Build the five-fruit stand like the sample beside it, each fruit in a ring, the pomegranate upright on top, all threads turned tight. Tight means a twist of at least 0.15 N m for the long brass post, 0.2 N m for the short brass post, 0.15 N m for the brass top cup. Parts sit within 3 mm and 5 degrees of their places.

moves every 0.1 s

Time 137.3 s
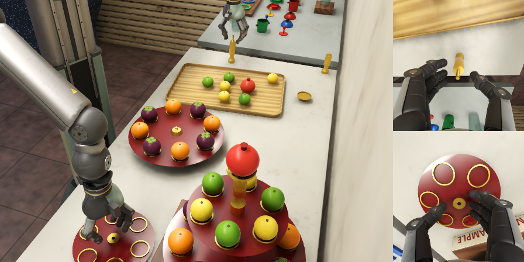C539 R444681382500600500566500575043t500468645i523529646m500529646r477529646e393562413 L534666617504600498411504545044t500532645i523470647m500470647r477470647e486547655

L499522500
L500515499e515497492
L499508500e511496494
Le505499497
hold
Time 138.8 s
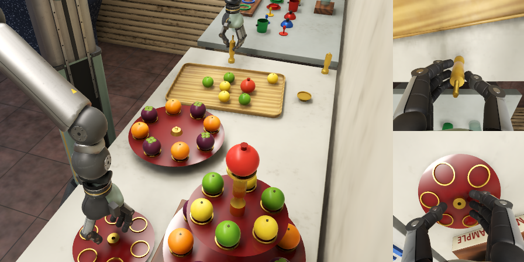C539 R444681382500600500566500575043t500468645i523529646m500529646r477529646e393562413 L534673617504600498411504545022t500519644i523482646m500479647r477482646e491546652

hold
Lt500494499
Lt500494499i500502500m500509498
Lr500501500
Lt500493498i500502500r500501500
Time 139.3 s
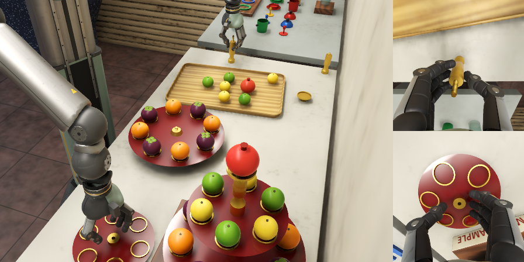C539 R444681382500600500566500575043t500468645i523529646m500529646r477529646e393562413 L534673617504600498411504545021t500518644i523486645m500479647r477486645e491546652

L498499499m500510497r500502500
L498499498
Lt500493498i500501500m500511497
hold
hold
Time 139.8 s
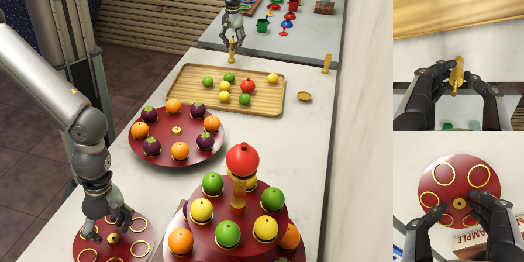C539 R444681382500600500566500575043t500468645i523529646m500529646r477529646e393562413 L533673617504600498411504545021t500517644i523488645m500479647r477488645e491546652

L498485499
L496472495
L491467483500502500500
L486467470500504500500
L484471461500506500500
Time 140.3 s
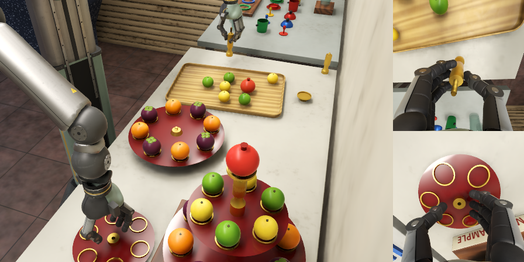C539 R444681382500600500566500575043t500468645i523529646m500529646r477529646e393562413 L530659607504600497413505548021t500517644i523488645m500479647r477488645e487544655

L482476456501507500500e513501494
L481481454501507500500e520504489
L481484454500508500500e525503486
L480485454500509500500
L480486454500508500500
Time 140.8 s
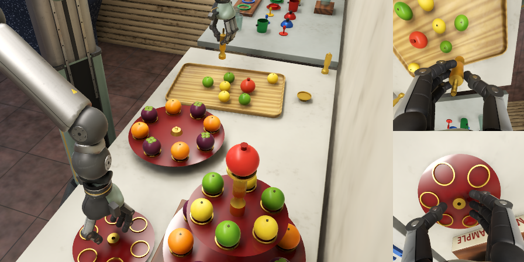C539 R444681382500600500566500575043t500468645i523529646m500529646r477529646e393562413 L520650582504600498421505561021t500517644i523488645m500479647r477488645e498545648

L480488452500509500500
L480489452500509500500
L480490452500510500500
L480491452500510501500
L479492451499510501500e537498443
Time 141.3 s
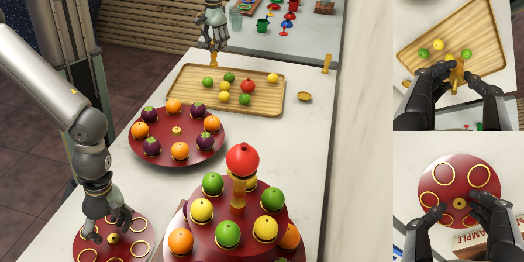C539 R444681382500600500566500575043t500468645i523529646m500529646r477529646e393562413 L510646555503600497433504574021t500517644i523488645m500479647r477488645e519546627

L479493451499510500500e533497438
L479493452500510500500e529496434
L479494452500510500500
L480495451499510500500t500492498i500501500m500512497r500501500
L480497452500509500500
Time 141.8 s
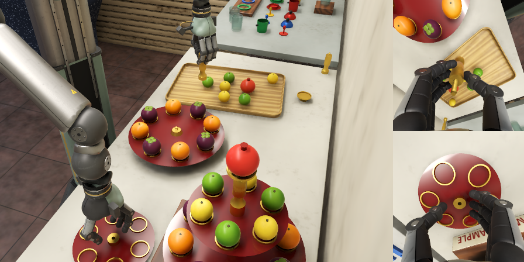C539 R444681381500600500566500575043t500468645i523529646m500529646r477529646e393562413 L500644528502600496448504585021t500517644i523488645m500479648r477488645e533545592

L479497452500509500500
L479498452499509500500i500502500m500513496r500501500e499497437
L479500452499509500500e495488437
L480501451499509500500e491490438
Re503502502 L481503453500508500500e487500445
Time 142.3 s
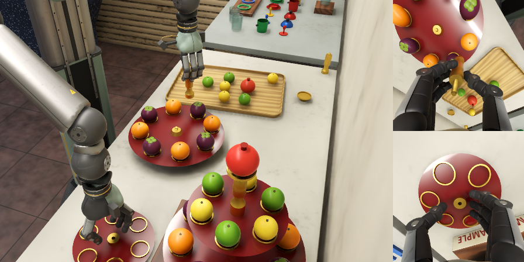C539 R444681381500600500566500575043t500468645i523529646m500529646r477529646e392562413 L490644504502600496462505592021t500517645i523490645m500479648r477489645e532542557

L481506454500507500500e484505450
L481509455499506500500m500514496r500501500
L482511457499506500500
L486510467499504500500m500513496
L490508477499502500500i500499500m500512496
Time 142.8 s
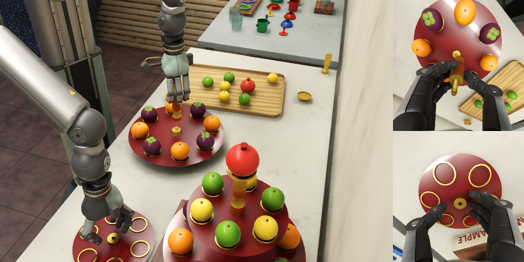C539 R444681381500600500566500575043t500468645i523529646m500529646r477529646e392562413 L481650480502600496472504596021t500517645i523490645m500479648r477490645e523547534

L494506487t500493497r500499500
L496504493t500494498
hold
hold
hold
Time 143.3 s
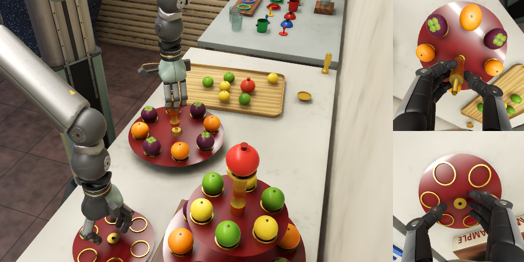C539 R444681381500600500566500575043t500468645i523529646m500529646r477529646e392562413 L479653476502600496473505596021t500518645i523489645m500479648r477489645e520549530

hold
hold
L501498503
hold
hold
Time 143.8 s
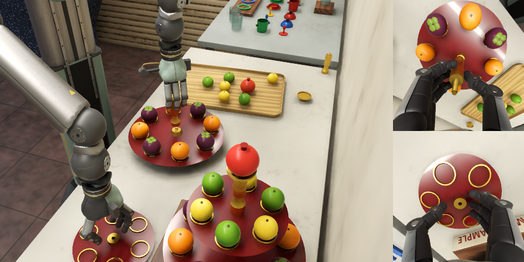C539 R444681381500600500566500575043t500468645i523529646m500529646r477529646e392562413 L479652476502600495473505596021t500518645i523489645m500479648r477489645e521549530

hold
L501499502
L502499504
L502500505
L502502504
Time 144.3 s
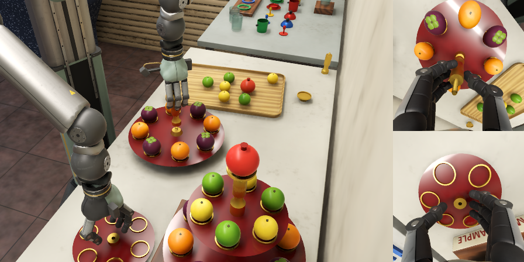C539 R444681381500600500566500575043t500468645i523529646m500529646r477529646e392562413 L480653477502600495473505596021t500518645i523489645m500479648r477489645e521549531

L501503503
L500503502
L499504501
L499504501
L499504501
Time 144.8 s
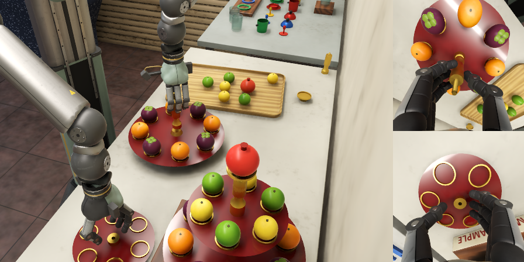C539 R444681381500600500566500575043t500468645i523529646m500529646r477529646e392562413 L480656477502600496473505596021t500518645i523489645m500479648r477489645e521551531

L500503501e497500496
L500503501500500500500
L500503501
L500504502
L500504501
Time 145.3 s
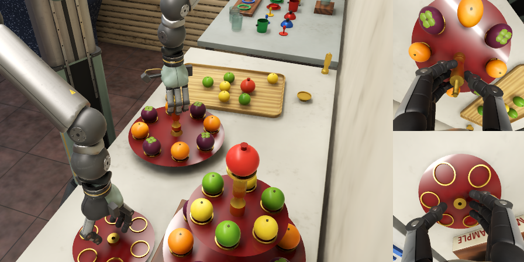C539 R444681381501600500566500575043t500468645i523529646m500529646r477529646e392562413 L480658477502600496473505596020t500518645i523489645m500480647r477489645e521551531

L500498501t500492497m500512496r500501500
hold
hold
hold
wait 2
L499498501
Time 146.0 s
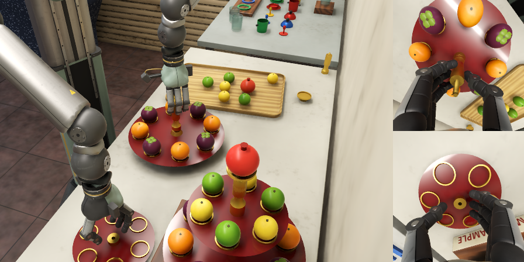C539 R444681381500600500566500575043t500468645i523529646m500529646r477529646e392562413 L480658477502600496473505596021t500518645i523489645m500480647r477490645e521551531

L499497501t500491497i500501500
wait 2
L499499501502500501500
L499501501504502502500
L499501501504513501500
L499501501502526500500
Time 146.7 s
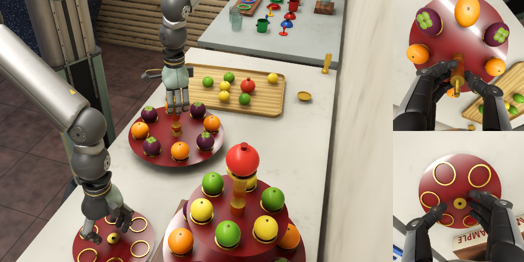C539 R444681381500600500566500575043t500468645i523529646m500529646r477529646e392562413 L480658477500600500480500598020t500518645i523490645m500480647r477490645e520551529

L499501501500540500500e497490494
L499501502500550500500
L498500502500555500500
L498501502500556500500e494486490
L498501502500556500500
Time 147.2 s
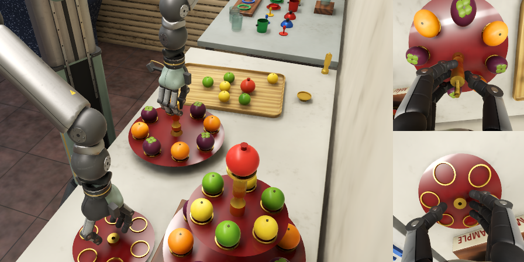C539 R444681381500600500566500575043t500468645i523529646m500529646r477529646e392562413 L481658476500600500565500576020t500518645i523490645m500480647r477490645e518544526

L497501503500555500500
L497501503500557500500e492485490
L497501503500557500500e492490491
L497501504500556500500e496499496
L498501505500555500500e501505501
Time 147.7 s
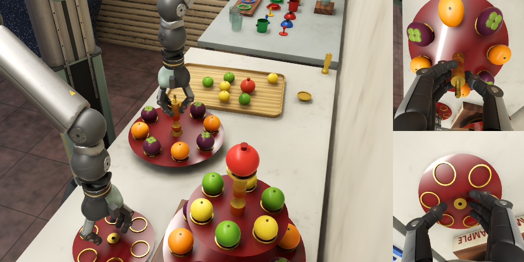C539 R443681381500600500566500575043t500468645i523529646m500529646r477529646e392562412 L480658476500600499598500483020t500519645i523490645m500481647r477490645e515538522

L498501505500556500500e498502498
L499501505500555500500e497502497
L499501505500555499500e498503498
L499501505500556499500e499504499
L500501505500556500500e498500498
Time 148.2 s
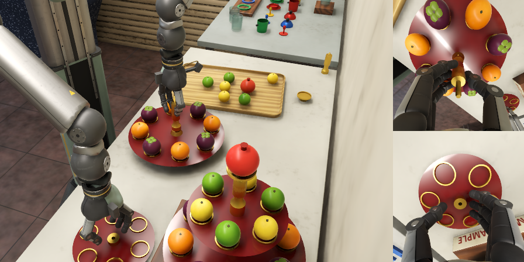C539 R443681381500600500566500575043t500468645i523529646m500529646r477529646e392563412 L479658476500600500535499406020t500519645i523490645m500481647r477490645e515538522

L500501505500556500500e499502499
L500501505500555500500e500505500
L501501504500555500500e499502499
L501501504500556500500e500503500
L501501504500555499500e499502499
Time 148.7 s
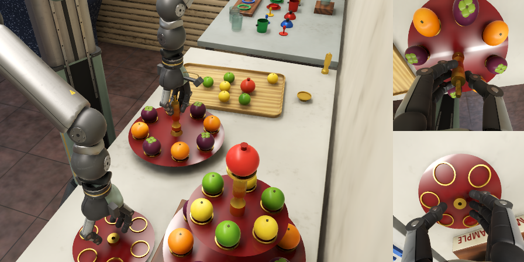C539 R444681381500600500566500575043t500468645i523529646m500529646r477529646e392562413 L479658477500600500445500417020t500519645i523490645m500481647r477490645e515538522

L501501504500555500500e500503500
L501501503500556500500e499501499
L501501503499555500500e501502501
L501501503499553500500t500492497m500508498
L501502502500544500500t500498499m500503499
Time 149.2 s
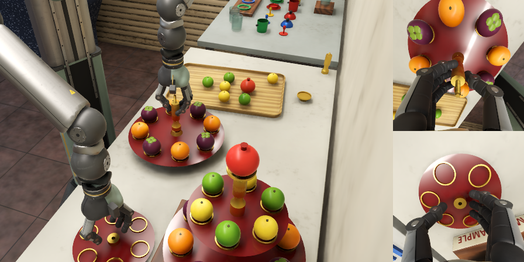C539 R444681381501600500566500575043t500468645i523529646m500529646r477529646e392562413 L480658477500600500401500514020t500519645i523490645m500481647r477490645e515537522

L500501502500534500500t500501500m500501500
L500501502500519500500i500499500m500499500r500499500
L500500502500505500500t500502500i500498500r500498500
L500500501500489500500
L499499501500476500500t500504500i500496500m500498499r500496500
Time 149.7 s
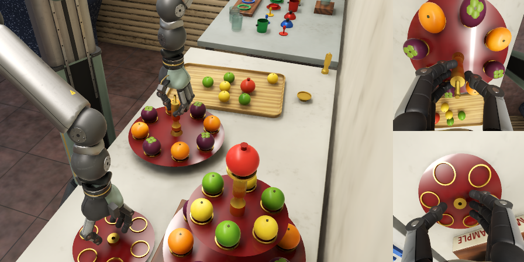C539 R444681381500600500566500575043t500468645i523529646m500529646r477529646e392562413 L480659477500600500408500539024t500520645i523489645m500478647r477489645e514535521

L499499502500461500500t500506500i500490501m500494500r500490501
L499499501500450500500i500489501m500494500r500489501
L500499501500446500500i500490501m500496500r500491501
L500500501500445500500m500500499r500495501
L500500501500445500500m500502500r500497501
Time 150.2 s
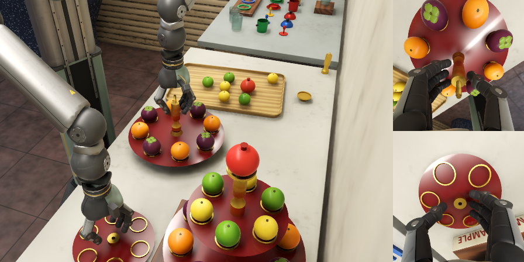C539 R444681381500600500566500575043t500468645i523529646m500529646r477529646e392562413 L480659477500600501412500453035t500526645i523477646m500473647r477477646e517543525

L500499501500445500500m500502500
L500499500500445500500r500499500
L499499500500444500500
L500499501500445500500e502513505
L500500501500445500500
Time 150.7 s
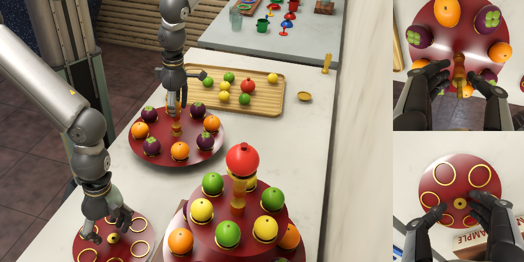C539 R444681381500600500566500575043t500468645i523529646m500529646r477529646e392562413 L479659477499600500496500400034t500526645i523476646m500475647r477476647e519552529

L501499500500444500500
L500500501500445500500
L500499501500445500500e500508502
L500499502501445500500e499500498
L500499501500444500500
